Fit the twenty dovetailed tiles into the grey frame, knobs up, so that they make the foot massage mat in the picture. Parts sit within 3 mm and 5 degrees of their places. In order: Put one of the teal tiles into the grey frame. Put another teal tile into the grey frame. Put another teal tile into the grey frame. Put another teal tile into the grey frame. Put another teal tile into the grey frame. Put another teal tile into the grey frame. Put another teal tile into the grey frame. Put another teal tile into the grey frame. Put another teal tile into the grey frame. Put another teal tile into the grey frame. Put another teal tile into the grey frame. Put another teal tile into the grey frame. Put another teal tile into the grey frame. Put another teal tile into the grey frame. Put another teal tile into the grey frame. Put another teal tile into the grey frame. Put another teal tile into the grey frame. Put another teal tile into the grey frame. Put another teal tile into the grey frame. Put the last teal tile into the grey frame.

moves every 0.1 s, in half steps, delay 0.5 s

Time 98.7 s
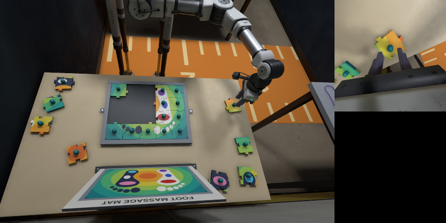C563 R603666348500600500525500597036e571613433

hold
hold
R500500500500500500473
hold
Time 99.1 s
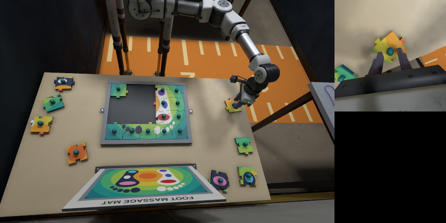C563 R603674348500600500525500597032e572616433

hold
hold
hold
hold
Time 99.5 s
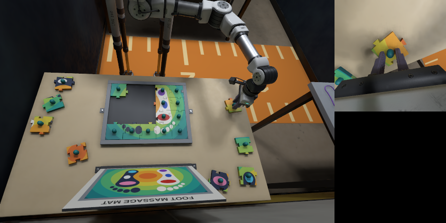C563 R603674348500600500525500597020e572617433

R498476501500498500500
R491450500500494500500
R468432503500476500500
R439436508500454500500e500472522
R408454513500428500500
R386476515501410502500
R373492515501400502500
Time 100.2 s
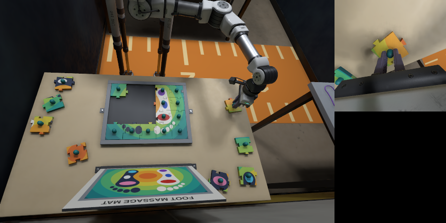C563 R603672348500600500524500597017e571614434

R371498516502396504500
R369500517502396504500
R369500517501396502500
R369500515501396502500e498482501
